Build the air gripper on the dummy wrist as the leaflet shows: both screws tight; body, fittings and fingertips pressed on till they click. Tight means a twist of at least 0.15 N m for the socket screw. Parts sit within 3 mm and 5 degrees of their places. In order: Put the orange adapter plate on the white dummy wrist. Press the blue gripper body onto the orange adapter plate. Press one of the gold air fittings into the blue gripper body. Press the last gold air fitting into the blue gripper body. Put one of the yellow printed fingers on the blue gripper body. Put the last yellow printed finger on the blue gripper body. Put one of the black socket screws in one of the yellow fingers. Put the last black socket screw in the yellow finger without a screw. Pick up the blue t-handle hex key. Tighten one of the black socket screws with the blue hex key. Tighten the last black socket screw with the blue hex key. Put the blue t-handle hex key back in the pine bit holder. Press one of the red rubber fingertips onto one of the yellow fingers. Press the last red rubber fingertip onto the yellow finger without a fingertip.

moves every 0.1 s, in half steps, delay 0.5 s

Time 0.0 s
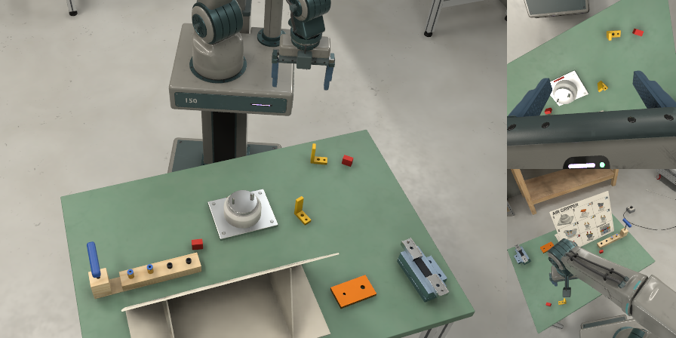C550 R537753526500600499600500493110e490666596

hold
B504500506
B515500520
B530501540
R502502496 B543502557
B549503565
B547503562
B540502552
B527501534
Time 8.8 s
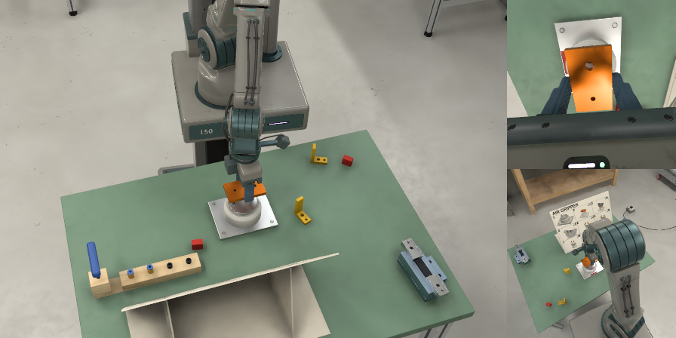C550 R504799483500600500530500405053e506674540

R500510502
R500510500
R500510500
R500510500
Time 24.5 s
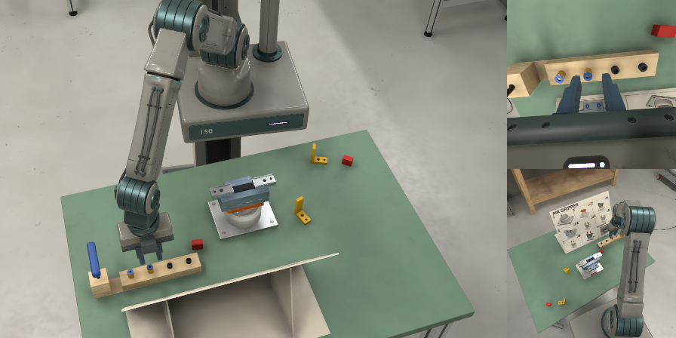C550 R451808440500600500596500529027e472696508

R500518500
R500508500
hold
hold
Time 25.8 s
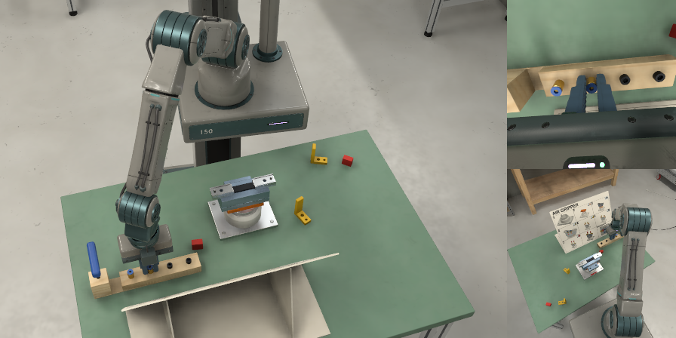C550 R450818440499600500596501529013e470702504

R511428513
R529420532
R547418553
R556414564
R564416574
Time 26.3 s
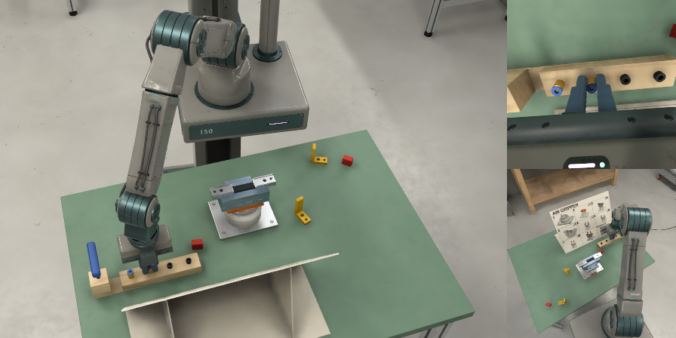C550 R450816439499600500596501529013e471700505

R570426582
R577442587
R580456592
R583468597
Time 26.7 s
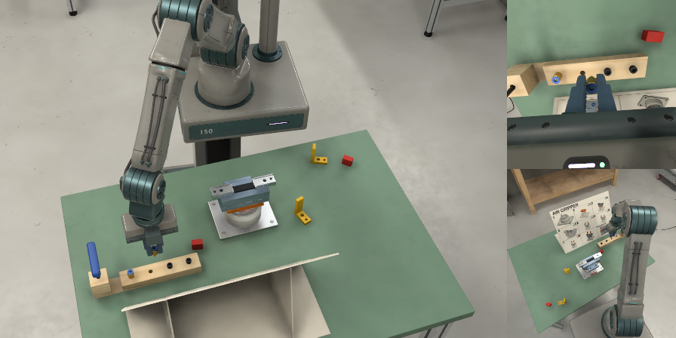C550 R456800447499600499596501529013e477687518

R585476598
R583490595
R578506590
R564530574
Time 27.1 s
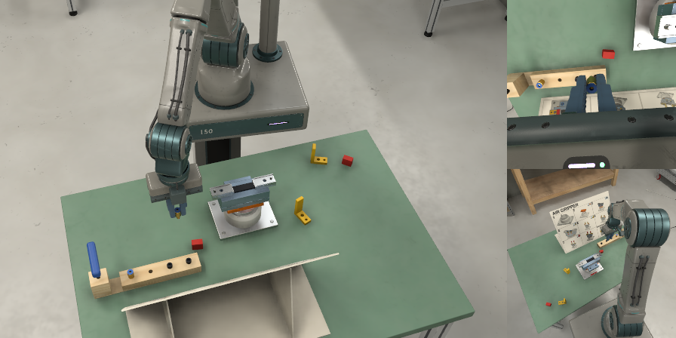C550 R470786463499600499596501529013e485674536

R546554555
R527566532
R515564516
R505546505
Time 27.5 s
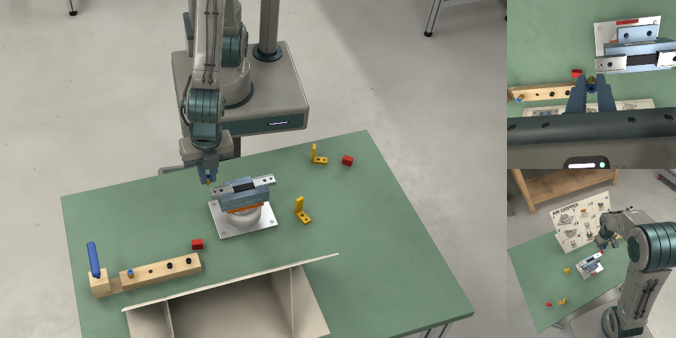C550 R487782482499600499596501529013e490668553

hold
R500504500
hold
R500500500
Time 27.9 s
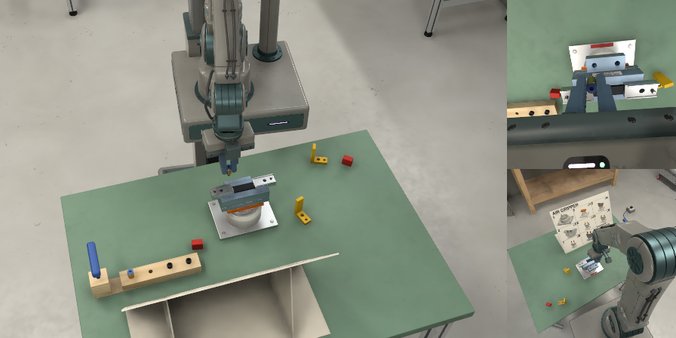C550 R495793491500600500596500529013e492669550

hold
hold
hold
R500502500
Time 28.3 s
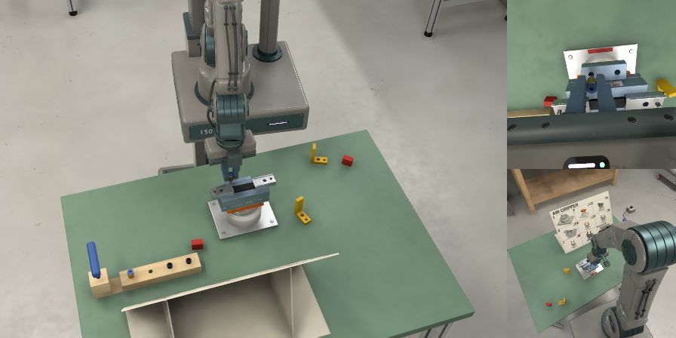C550 R496797492500600499596500529013e492670548

R500506500
R500508500
R500510500
R500510500498500500500
R500512500
R498510500
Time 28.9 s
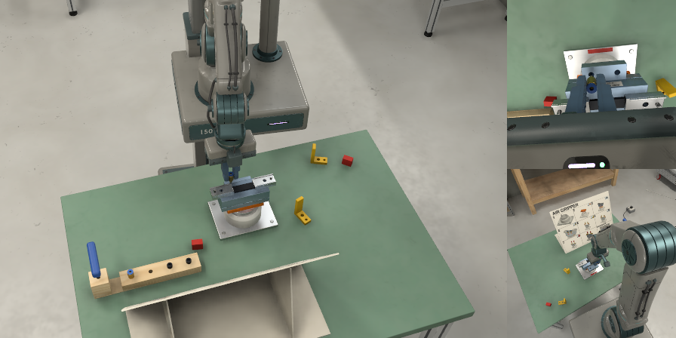C550 R496798492500600499596500529013e492670547

R500510500
R500512500
R500512500
R500512500
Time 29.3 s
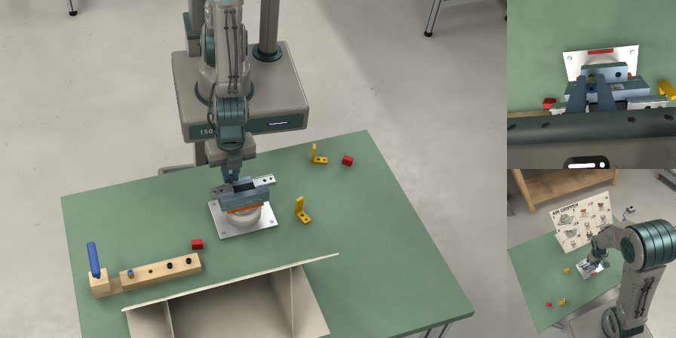C550 R496800492500600499596500529013e492671546

R500510500
R500510500
R500500500
hold
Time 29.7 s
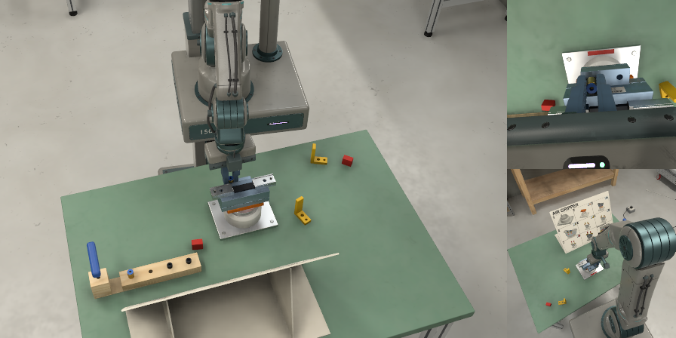C550 R496802492500600499596500529013e492671543

hold
hold
hold
hold
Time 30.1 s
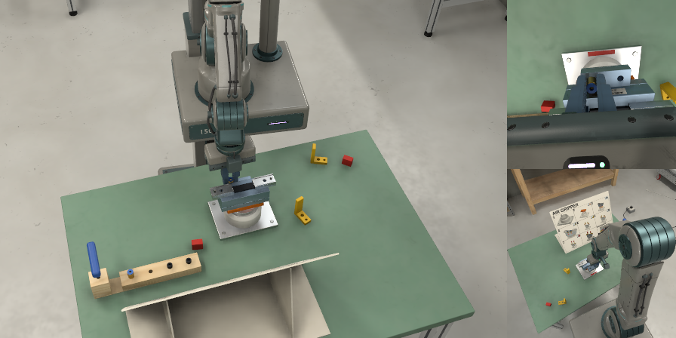C550 R496802492500600499596500529013e492671543

R500498500
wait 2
R500498500500500500515
R500498500500500500512
R500498500
hold
R500484500
R500456500
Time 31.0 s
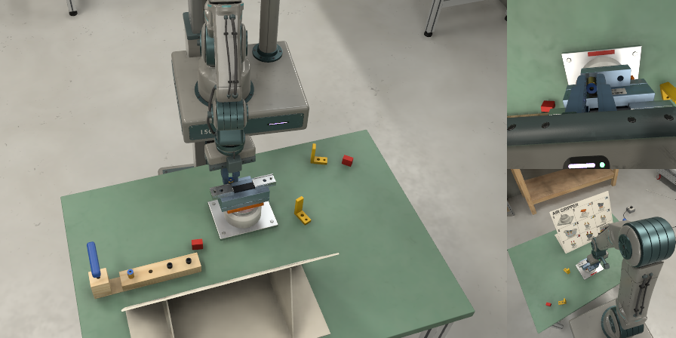C550 R496802492500600499596500529013e492671543

R492434492500514500500
R479428478500538500500
R454446453502560500500
R428472424502572500500
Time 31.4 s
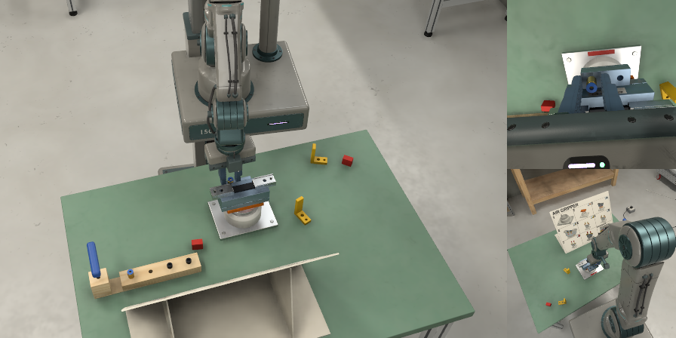C550 R496802492500600499596500529025e492671544

R406498404500574500503
R398512396500570500500
R398518398500566500500
R400522399500566500500
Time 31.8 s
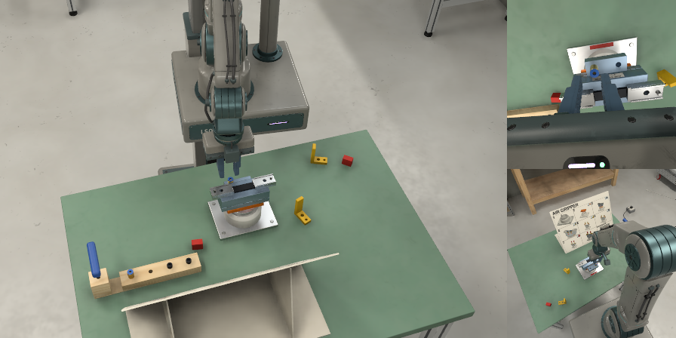C550 R493789489500600498599500513025e491669552

R400528399500566500500
R402536399498568500500
R405550404498570500500
R409564409500572502500
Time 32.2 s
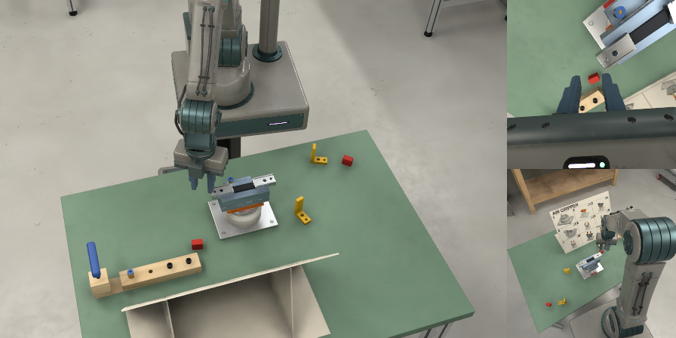C550 R472789468500600500591500459028e487675535

R424564423500564502500
R444554443498548501500
R466534465498530500500
R485516484498514500500
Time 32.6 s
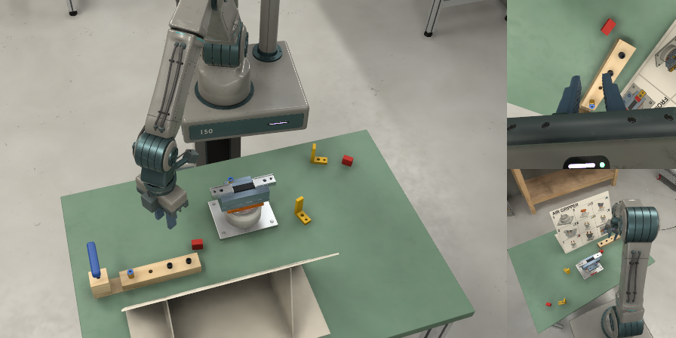C550 R452796448500600500562500422028e481687516

hold
hold
hold
R500520500
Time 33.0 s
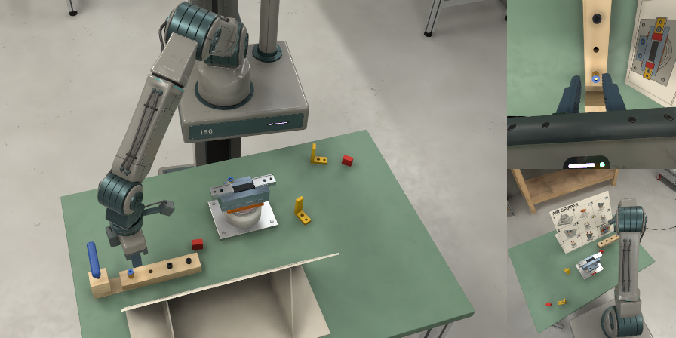C550 R441806437499600500533500406028e476702503

R500536502
R500546502
R500540500
R502530500
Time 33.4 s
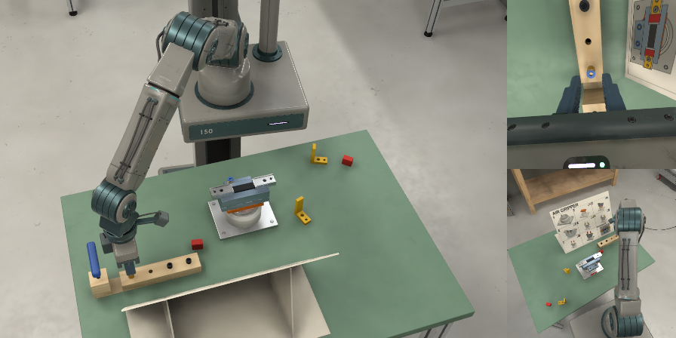C550 R440807436499600499530500404028e476702502

R500518500500500500500
R500508500
hold
hold
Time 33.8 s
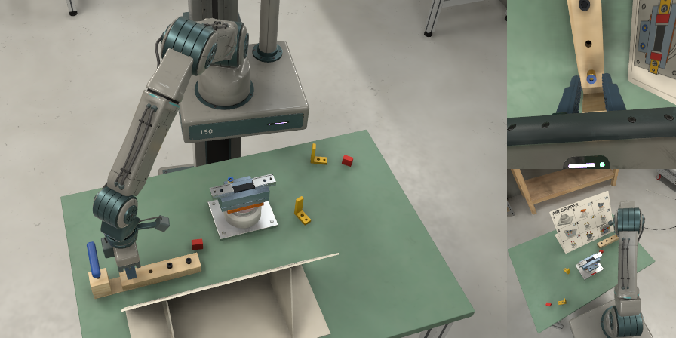C550 R440814436499600500530500405028e475706500

hold
R500500500500500500472
hold
hold
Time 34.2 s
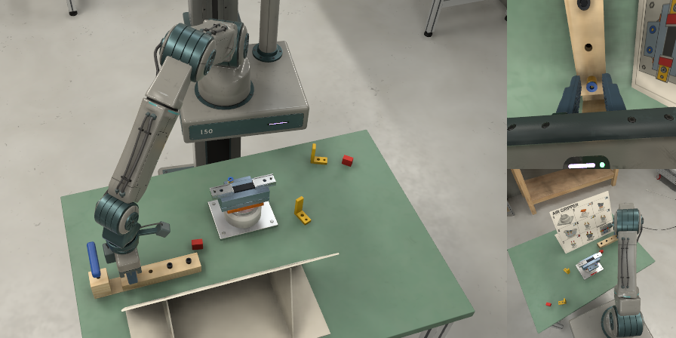C550 R440817436499600500530500405028e475707499

hold
hold
hold
R500484500
R500454500
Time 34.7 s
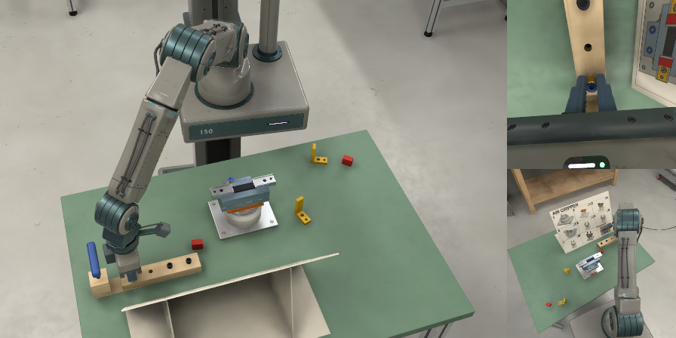C550 R440817436499600500530500405013e475707499

R512430511500492500500
R533420531500476500500
R554418549500460500500
R566412558500450500500
R572412566502446500500
R579420571502444500500
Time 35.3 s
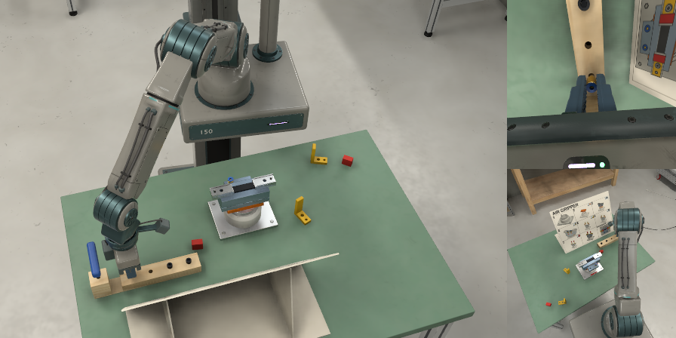C550 R441808437499600499533500406013e476703502

R586436577502444500500
R593454583502442500500
R597472588502442500500
R599488591500442500500
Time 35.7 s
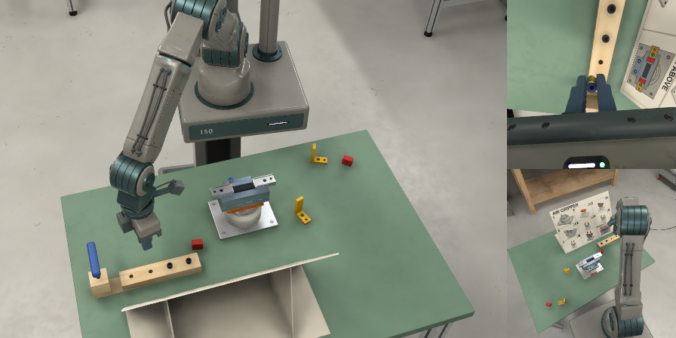C550 R452793447499600499559500419013e482687516

R599498591500444500500
R599500589502444499500
R597504588502444500500
R594510585502444500500
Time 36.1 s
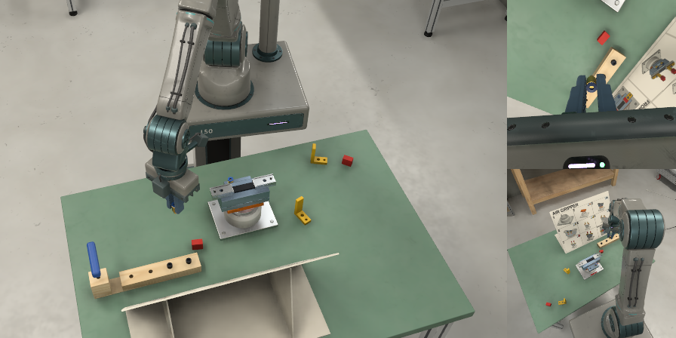C550 R470783463499600499585500448013e488675535

R582526576500446500500
R565546560500448498500
R544558540500456498500
R525560523500466498500
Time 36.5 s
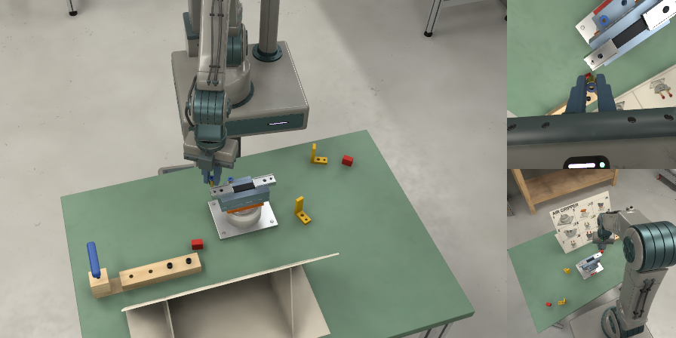C550 R492783483499600499599501489013e492669551

R510546509500478500500
R501524502
R500506500
hold
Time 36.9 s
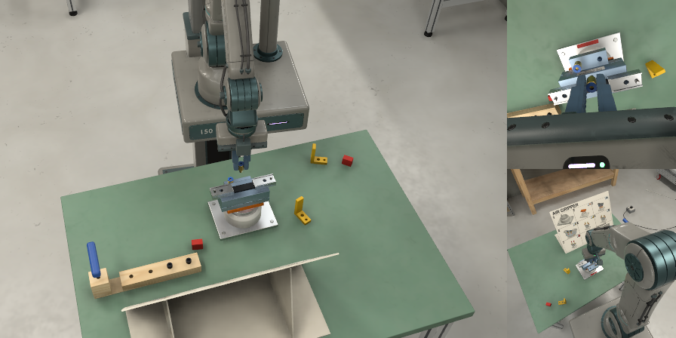C550 R504791493500600499598501520013e494668554

hold
hold
hold
hold
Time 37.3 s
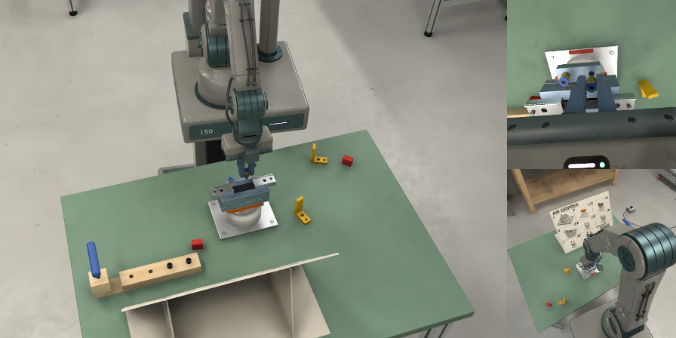C550 R505797494500600499596501530013e495669550

R500502500
R500506498
R500510498
R499510498
R500510500
R500510500
R500512500
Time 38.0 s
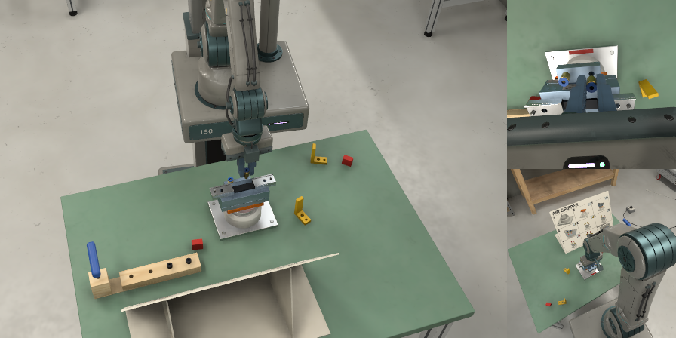C550 R505797494500600499596501529013e495669549

R500512500
R500512500
R500510500
R500510500
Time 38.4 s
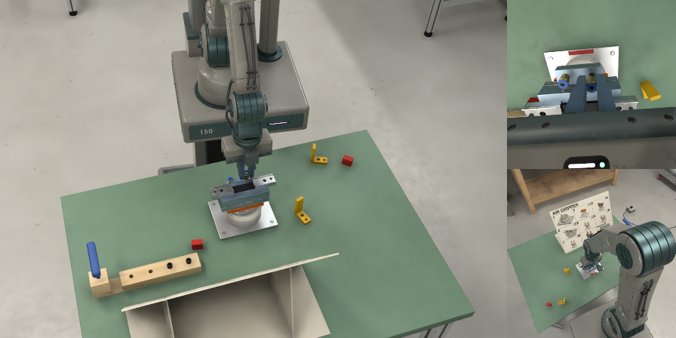C550 R505799494500600499596501529013e495670547

R500510498
R500510498
R500500500
hold
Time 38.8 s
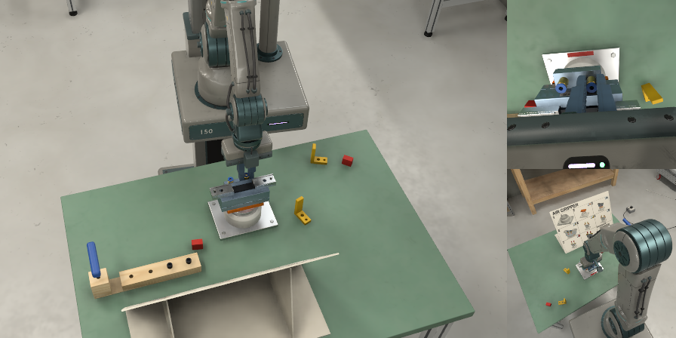C550 R505802494500600499596501529013e496671545

hold
hold
hold
hold
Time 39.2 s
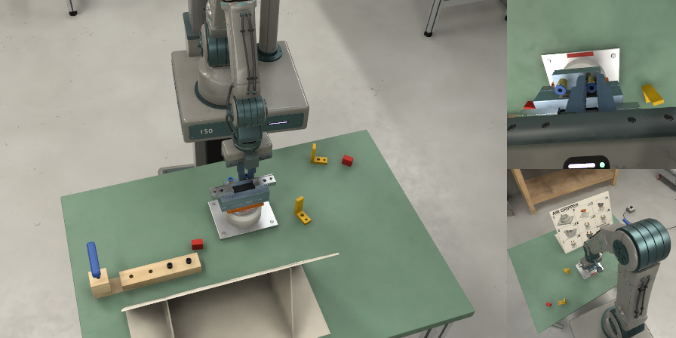C550 R505802494500600499596501529013e496671544

R500498498
hold
hold
R499498498500500500514
R499498498500500500512
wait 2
R500496502
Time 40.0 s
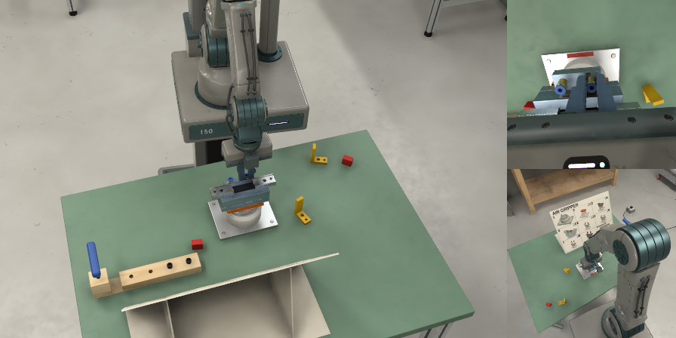C550 R505802494500600499596501529013e496671545

R500472502
R507448506500502500500
R534450527500510500500
R569472554500520500500
R595490575502526500500
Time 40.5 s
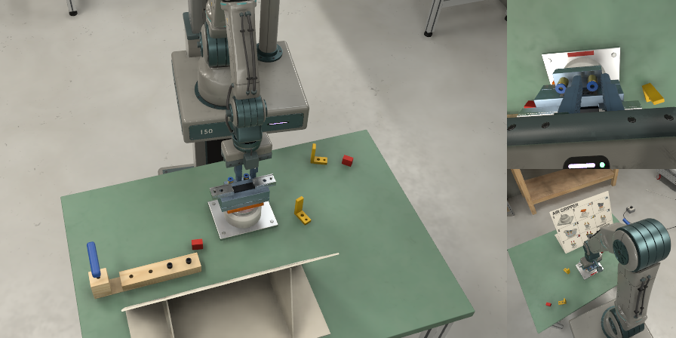C550 R505802494500600499596501529025e496671545

R605494584502530500511
R608502589502530500500
R608512587500530500500
R603532582500528498500
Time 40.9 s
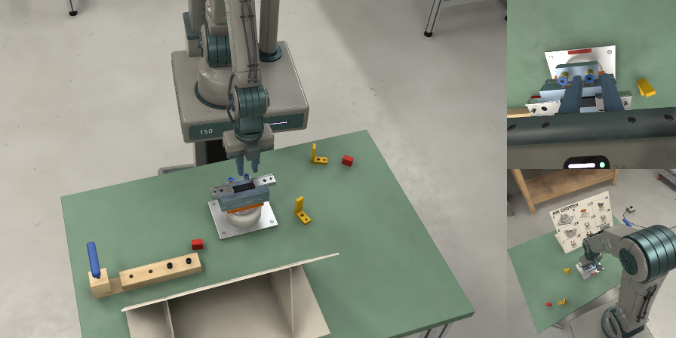C550 R512793499500600499597500523025e496668555

R595548575500526498500
R574552560502522499500
R551542542502516499500
R528524521
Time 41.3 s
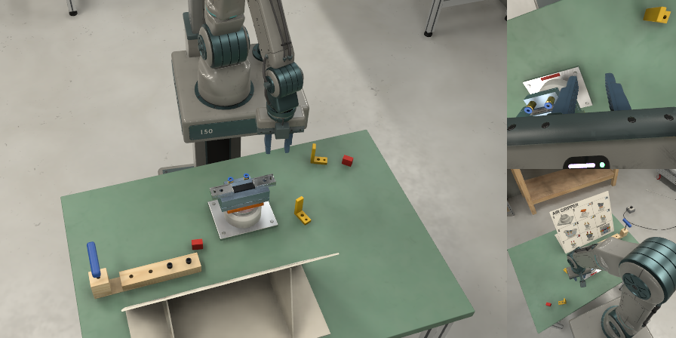C550 R531793514499600499600501505036e500667562

R511510507
hold
hold
hold
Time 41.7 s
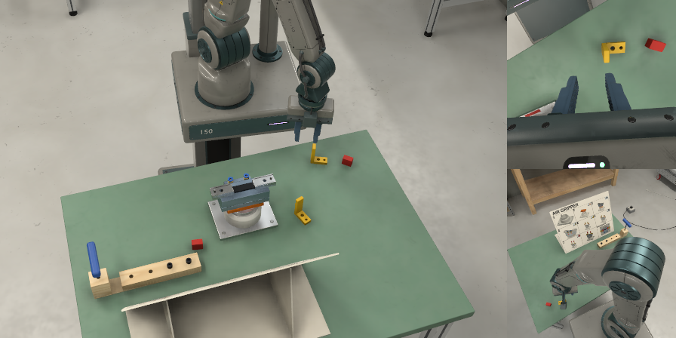C550 R548802528499600500599501488036e509670556

R506522500498498500500
R513542499498494500500
R510556500
R504554499
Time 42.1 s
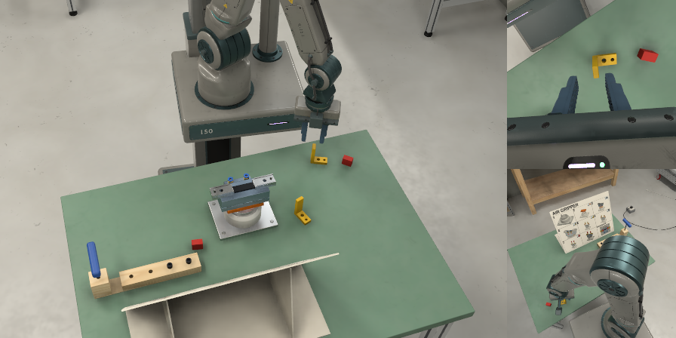C550 R550804530500600500599500486036e511670555

R498542501
R500526500
hold
hold
